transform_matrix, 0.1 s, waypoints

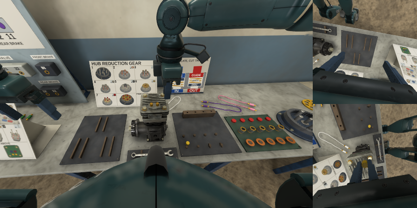R 392 -37 1086, 0 -1 -100, -100 -6 0, 16. L 301 356 1079, 0 0 -100, 0 100 0, 110. Base. Head 0 46. Camera 110 0 1323, 70 0 -72, 0 -100 0
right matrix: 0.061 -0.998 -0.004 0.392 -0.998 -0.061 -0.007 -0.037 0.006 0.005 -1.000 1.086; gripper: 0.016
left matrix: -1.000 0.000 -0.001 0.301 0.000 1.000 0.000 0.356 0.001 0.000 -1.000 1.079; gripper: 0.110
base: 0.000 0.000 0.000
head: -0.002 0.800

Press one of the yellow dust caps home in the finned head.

right matrix: 0.063 -0.998 -0.004 0.387 -0.998 -0.063 0.002 -0.008 -0.002 0.004 -1.000 1.084; gripper: 0.000
left matrix: -1.000 -0.006 -0.005 0.301 -0.006 1.000 0.002 0.356 0.005 0.002 -1.000 1.079
base: 0.000 0.000 0.001
head: -0.003 0.798
